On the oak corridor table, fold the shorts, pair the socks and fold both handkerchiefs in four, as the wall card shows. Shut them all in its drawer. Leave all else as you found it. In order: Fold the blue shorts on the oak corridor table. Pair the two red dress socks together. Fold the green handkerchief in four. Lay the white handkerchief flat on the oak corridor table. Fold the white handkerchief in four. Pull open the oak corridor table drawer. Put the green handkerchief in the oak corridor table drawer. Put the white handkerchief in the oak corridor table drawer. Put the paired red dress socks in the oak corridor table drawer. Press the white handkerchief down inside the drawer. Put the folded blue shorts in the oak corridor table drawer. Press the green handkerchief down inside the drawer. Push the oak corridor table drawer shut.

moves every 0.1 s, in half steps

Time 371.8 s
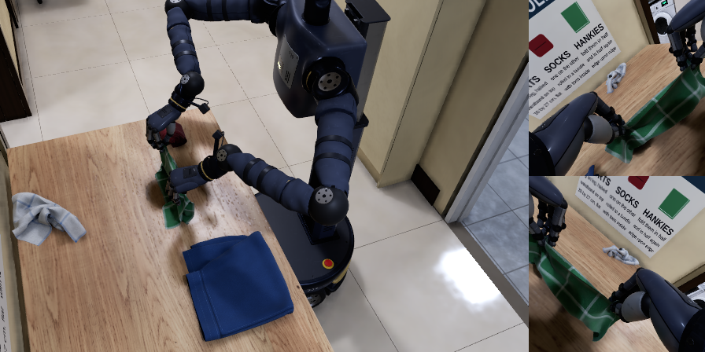C548 R439786532489598481421480442000t513540624i522548625m503548625r488547622l472549609e446725633 L458786487478597506597521515000t514462625i522449626m505450626r487453622l473451609e553729435

R531532514493502508500 L532530512498500510500
R533530515493502508500 L532530512498500510500
R534528513495500509500e509534505 L532530512498498510500
R534528513495500509500e509532504 L534530513498498510500
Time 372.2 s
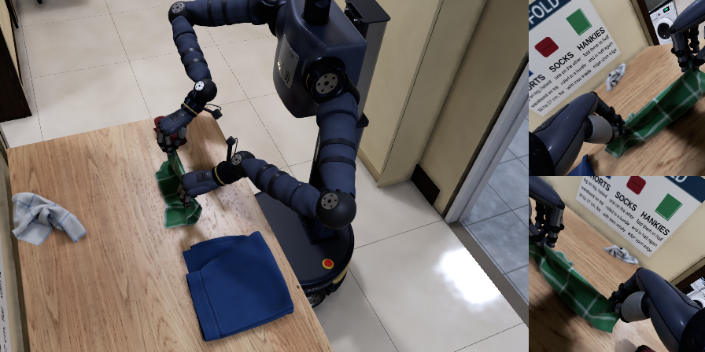C548 R446792535483596476422472444000t513540624i522548625m503548625r488547622l472549609e448733635 L465792490471595504595528515000t514462625i522449626m505450626r487453622l473451609e558733436

R534528513493500508500e511534504 L534528513500500511500
R533528515493500508500 L534526513498500510500
R533528515495502509500 L535526516499500508500
R533526515495502509500 L533526515498498510500
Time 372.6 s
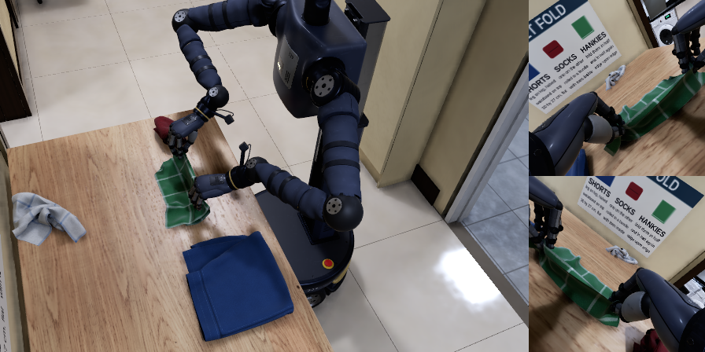C548 R453798538477593472424465446000t513540624i522548625m503548625r488547622l472549609e450741636 L472798493464593504592535515000t514462625i522449626m505450626r487453622l473451609e563736437

R535526516495500509500 L534528513498498510500e511512504
R535524516493500508500 L535526516498500510500
R537522516493502506500e514530501 L535522516498500510500
R537520516495502507500 L537518516501500509500
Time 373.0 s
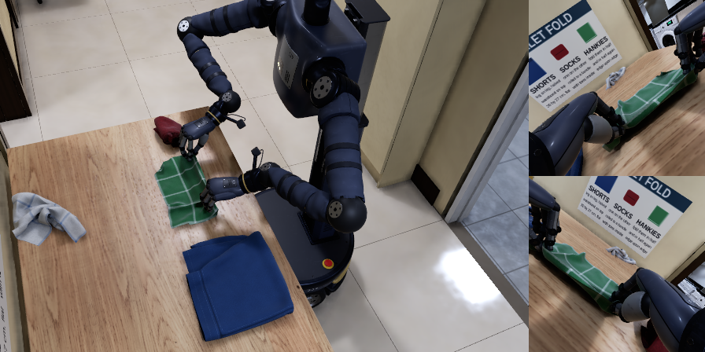C548 R460803541471590468426458448000t513540624i522548625m503548625r488547622l472549609e454748637 L479803496457590502589543515000t514462625i522449626m505450626r487453622l473451609e566739438

R534514513495500507500 L535512514500500506500
R530510512496500505500 L532510512500500504500
R524506511 L524506509500498504500
R516504508499500502500 L517504507
